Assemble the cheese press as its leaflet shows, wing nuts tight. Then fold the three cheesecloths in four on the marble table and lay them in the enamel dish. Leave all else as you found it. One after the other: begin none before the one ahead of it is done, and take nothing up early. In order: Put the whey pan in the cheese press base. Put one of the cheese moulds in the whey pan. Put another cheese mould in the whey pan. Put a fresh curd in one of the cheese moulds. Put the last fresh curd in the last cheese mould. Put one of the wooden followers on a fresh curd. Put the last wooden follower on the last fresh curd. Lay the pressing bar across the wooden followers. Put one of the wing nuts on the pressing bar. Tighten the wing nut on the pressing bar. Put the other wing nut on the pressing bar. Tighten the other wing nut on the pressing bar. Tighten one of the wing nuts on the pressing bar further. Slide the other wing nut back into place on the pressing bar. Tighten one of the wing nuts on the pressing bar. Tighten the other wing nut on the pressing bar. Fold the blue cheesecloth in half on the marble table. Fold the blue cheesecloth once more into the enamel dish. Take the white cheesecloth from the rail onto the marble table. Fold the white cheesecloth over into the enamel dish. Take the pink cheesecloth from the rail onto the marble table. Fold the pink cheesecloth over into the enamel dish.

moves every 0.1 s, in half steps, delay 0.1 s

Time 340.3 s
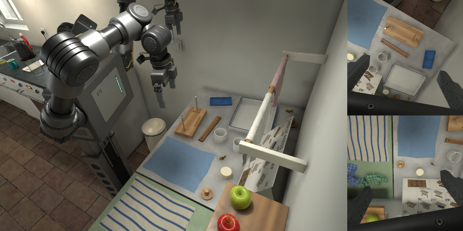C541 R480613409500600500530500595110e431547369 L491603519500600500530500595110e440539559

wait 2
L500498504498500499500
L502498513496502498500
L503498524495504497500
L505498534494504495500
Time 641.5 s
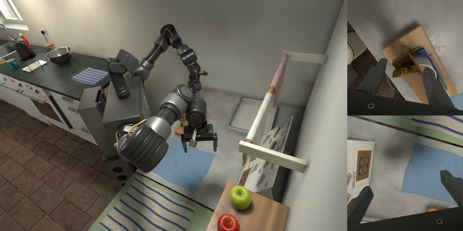C541 R504674391500600500400500508110e466602340 L510714538500600500546500411058e480623587

L500500500500452500500
hold
hold
hold
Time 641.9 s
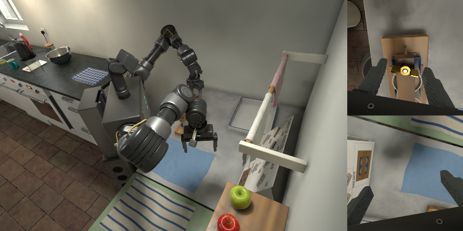C541 R504674391500600500400500508110e466602341 L511714538500600500571500430058e480623587

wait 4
L498502499500500500491
L496504498500500500485
L499504497
hold
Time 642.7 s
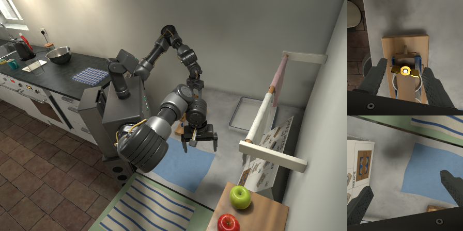C541 R504674391500600500400500508110e466602341 L510714538499600500571500430044e480624587

L500500500
hold
L500500500500500500492
L500500500
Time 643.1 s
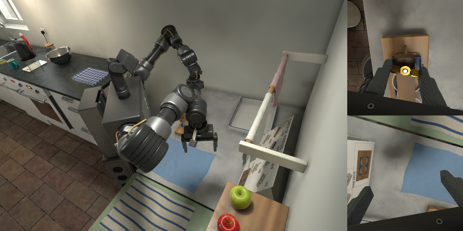C541 R504674391500600500400500508110e466602341 L510714538499600500571500430041e480624587

hold
hold
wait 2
L500500500500528500500
L500500500500558500500
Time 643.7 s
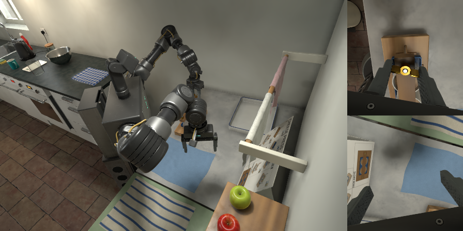C541 R504674391500600500400500508110e466602341 L510714538499600500570500429041e480624587

L500500500500574500500e499492497
L500500500500576500500
L500500500498574499500
L500500500498576499500
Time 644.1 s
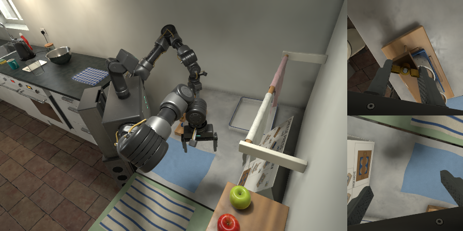C541 R504674391500600500400500508110e466602340 L510714538500600500522500402041e480623586

L500500500500576500500e499496497
L500500500500576500500
L501500498498576499500
L501500498497574501500e496494498
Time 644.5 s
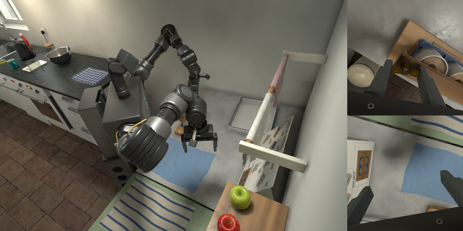C541 R504674391500600500400500508110e466602341 L510714538500600500470500405041e480622586

L501500498499576502500
L501500498499576502500
L501500498497576501500
L499500497497574501500
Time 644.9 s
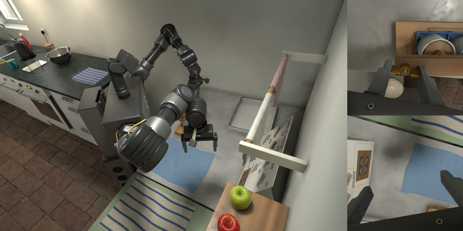C541 R504674391500600500400500508110e466602341 L510714538500600501426500433041e479621585

L499500497497574501500e498494499
L499500497497576501500
L499500497499576502500
L499500497499576502500
